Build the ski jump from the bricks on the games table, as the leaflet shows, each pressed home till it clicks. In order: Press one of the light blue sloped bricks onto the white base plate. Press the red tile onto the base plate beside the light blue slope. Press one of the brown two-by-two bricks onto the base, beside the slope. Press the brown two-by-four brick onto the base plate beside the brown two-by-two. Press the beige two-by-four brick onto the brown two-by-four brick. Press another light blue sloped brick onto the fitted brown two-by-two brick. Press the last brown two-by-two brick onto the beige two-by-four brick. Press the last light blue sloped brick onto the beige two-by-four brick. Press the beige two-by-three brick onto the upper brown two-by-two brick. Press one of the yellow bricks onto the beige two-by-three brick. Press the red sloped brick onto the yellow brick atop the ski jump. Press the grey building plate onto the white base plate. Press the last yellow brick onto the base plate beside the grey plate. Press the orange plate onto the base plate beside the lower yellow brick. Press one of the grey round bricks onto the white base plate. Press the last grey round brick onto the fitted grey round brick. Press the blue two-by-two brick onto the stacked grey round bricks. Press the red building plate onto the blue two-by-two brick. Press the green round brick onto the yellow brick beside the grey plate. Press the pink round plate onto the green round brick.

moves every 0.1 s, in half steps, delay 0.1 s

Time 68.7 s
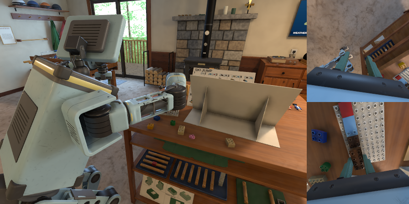C525 R533624490500600500523500597030e525569414 L412600522500600501598500522051e339564538

R502502499
R500512500
R499520498
R498522501
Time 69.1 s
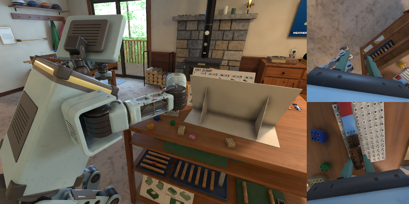C525 R533625490500600500524500597030e525570414 L412600522500600501598500522051e339564538

R498518501
R498510501
R498502501
R498500501
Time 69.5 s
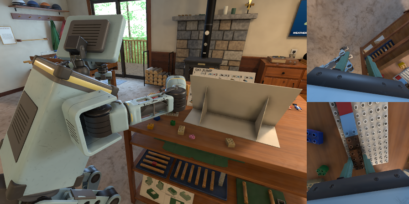C525 R533629490500600500524500597030e525571414 L412600522500600501598500522051e339564538

hold
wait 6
R502502499
R502504499
R500506500
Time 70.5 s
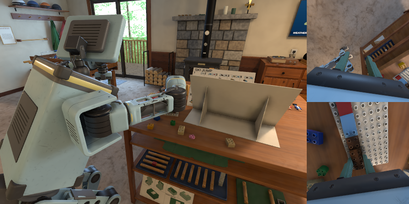C525 R533629490500600500524500597030e525571414 L412600522500600501598500522051e339564538

R500512500e500498500
R498518501
R500524500
R500534500
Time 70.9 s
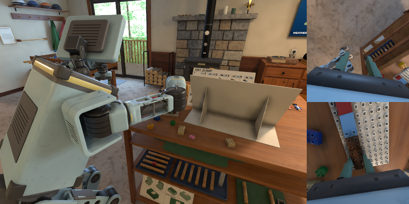C525 R533630490500600500524500597030e525571414 L412600522500600501598500522051e339565538

R500534500
hold
hold
R500516500
R500504500499500502520
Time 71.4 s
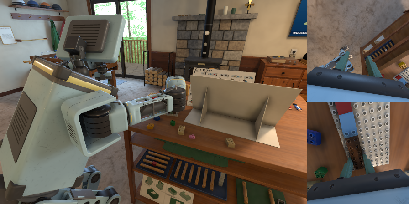C525 R533630490500600500524500597030e525571414 L412600522500600501598500522051e339565538

R500502500
hold
hold
R498496501
